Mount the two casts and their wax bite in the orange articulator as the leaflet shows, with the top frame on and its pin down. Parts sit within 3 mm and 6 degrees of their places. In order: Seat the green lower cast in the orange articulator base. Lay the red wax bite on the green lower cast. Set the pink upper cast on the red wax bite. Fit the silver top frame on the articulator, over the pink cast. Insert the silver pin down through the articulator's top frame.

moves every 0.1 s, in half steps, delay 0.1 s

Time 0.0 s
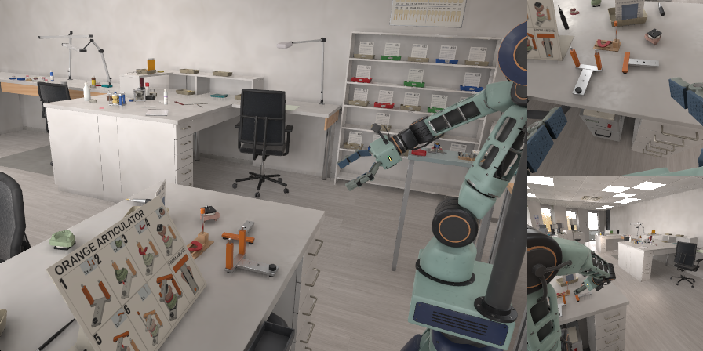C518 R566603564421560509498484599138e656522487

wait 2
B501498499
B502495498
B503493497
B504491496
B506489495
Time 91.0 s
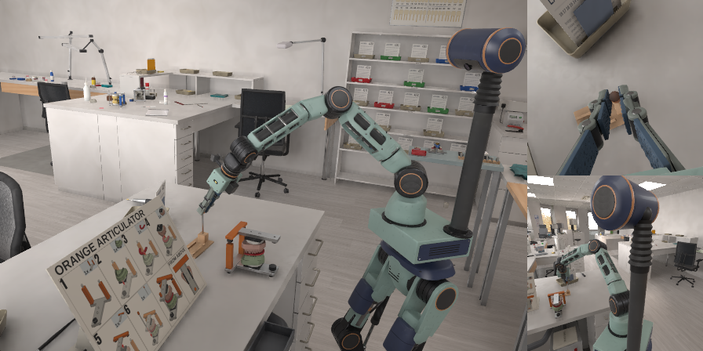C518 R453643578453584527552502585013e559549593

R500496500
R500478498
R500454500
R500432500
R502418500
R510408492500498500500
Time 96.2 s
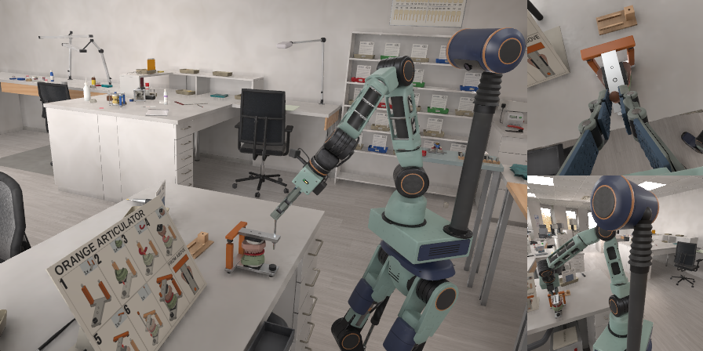C518 R515626531447583520535500594013e597522577

R500532500
R500518500
hold
hold
hold
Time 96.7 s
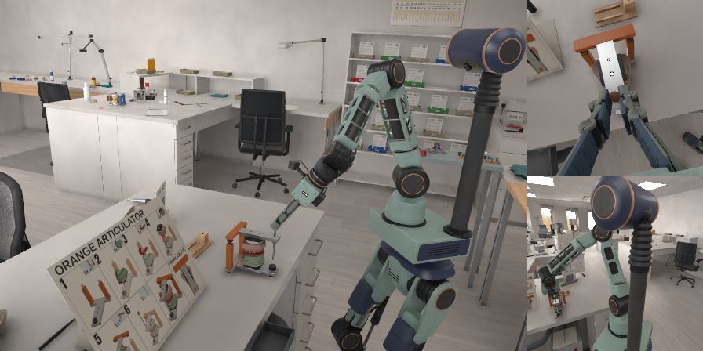C518 R516632531447583520535500594013e594523577

R500512500
R500524500
R498526498
R500520498
R500512500
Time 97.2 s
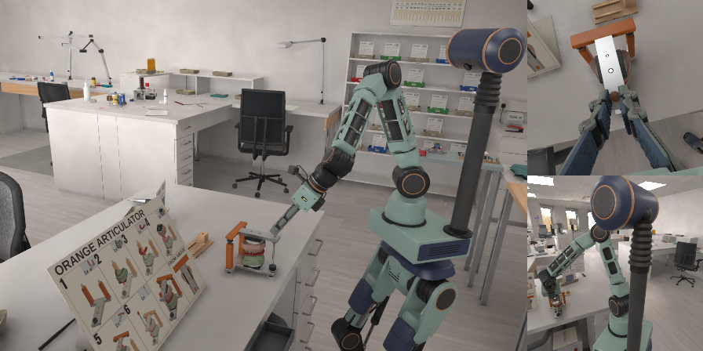C518 R515636531447583520535500594013e590525576

hold
hold
hold
R500500500500500500518
hold
hold
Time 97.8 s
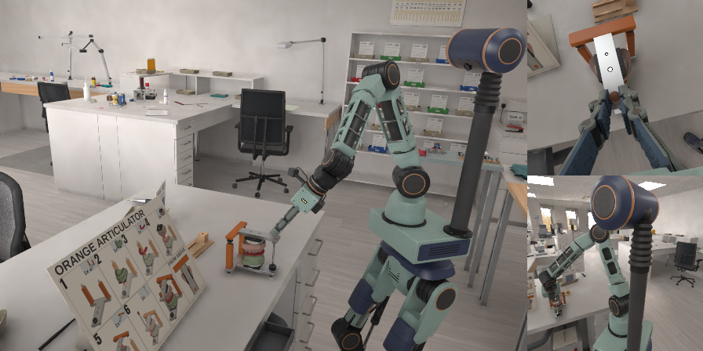C518 R515637531447583520535500594021e590525576

hold
hold
hold
Re492504508
Re481508519
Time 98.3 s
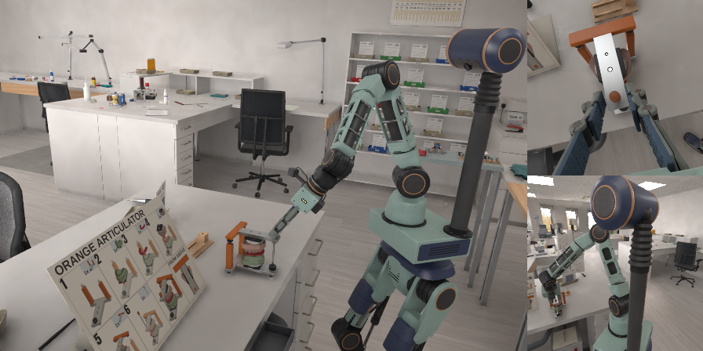C518 R515637531447583520535500594032e589525577

R500500502e473514527
Re471516529
Re469518531
R504488498
R510474496e514494509
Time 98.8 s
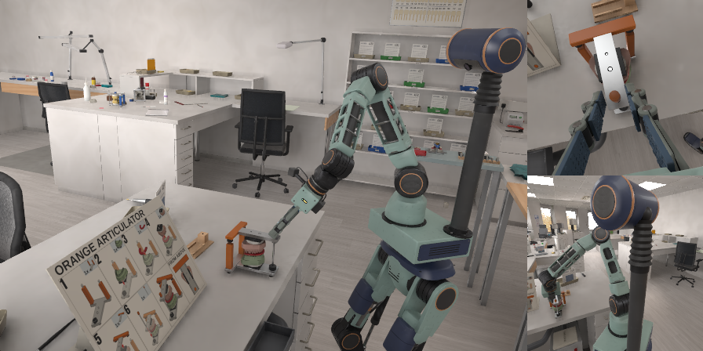C518 R516636531447583519535500594032e583528584

R518454493e534484504
R522440491e550476500
R531428489e566470497
R539420486e578470494
R541420484e581474490
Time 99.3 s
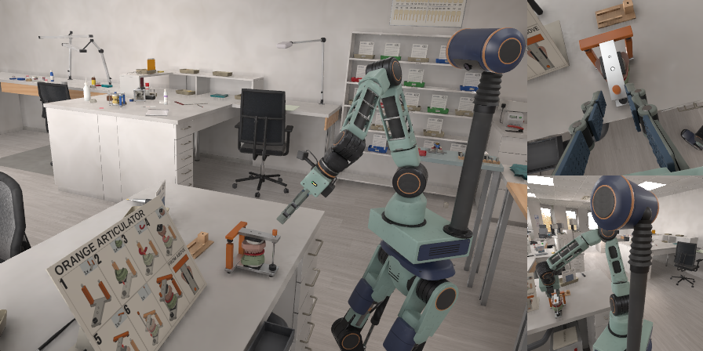C518 R523619529447582519534500594031e599522584

R541426484e570480491
R535438488e538492508
R526454491e505500520
R514472495
hold
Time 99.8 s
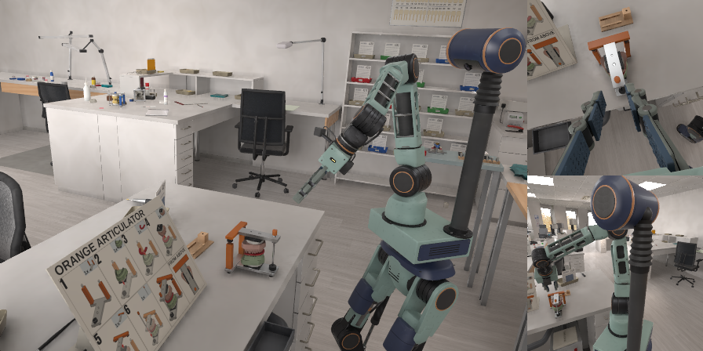C518 R532604525447583519534500594032e608519586

hold
hold
hold
hold
hold
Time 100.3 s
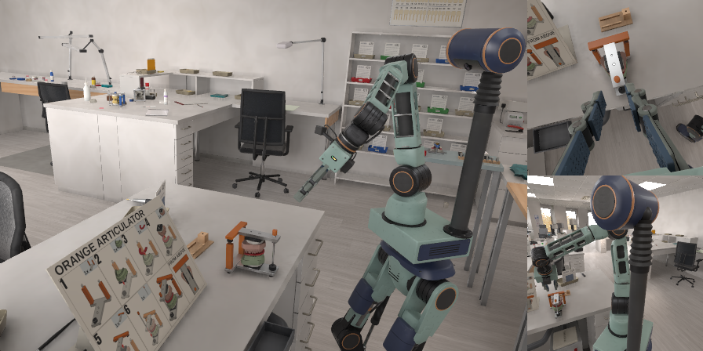C518 R532604525447583520535500594031e608519586

hold
hold
hold
hold
hold
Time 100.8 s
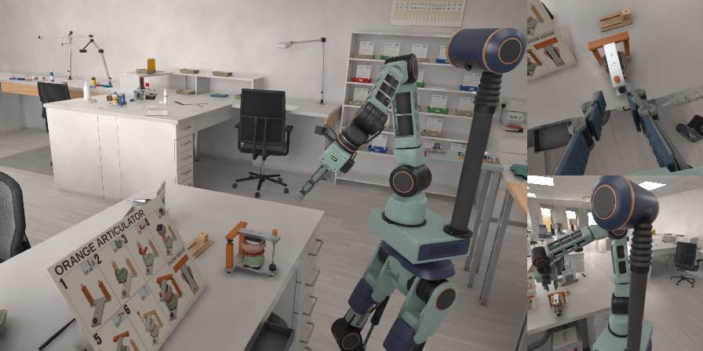C518 R532604525447583520535500594031e608519586

done
